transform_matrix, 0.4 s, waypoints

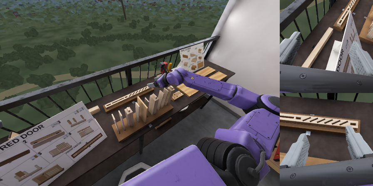R 548 -316 1050, 70 26 -66, 41 -91 8, 71. L 490 396 1179, 52 -70 -49, -84 -53 -15, 94. Base. Camera 123 -32 1483, 62 -27 -73, -40 -92 0
right matrix: 0.581 0.411 0.703 0.548 0.330 -0.908 0.258 -0.316 0.744 0.082 -0.663 1.050; gripper: 0.071
left matrix: 0.158 -0.837 0.524 0.490 -0.488 -0.528 -0.695 0.396 0.858 -0.146 -0.492 1.179; gripper: 0.094
base: 0.000 0.000 0.000

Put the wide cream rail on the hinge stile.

right matrix: 0.377 0.804 0.459 0.527 0.580 -0.592 0.560 -0.304 0.722 0.056 -0.690 1.060
left matrix: 0.159 -0.837 0.524 0.490 -0.488 -0.528 -0.695 0.396 0.858 -0.146 -0.492 1.179
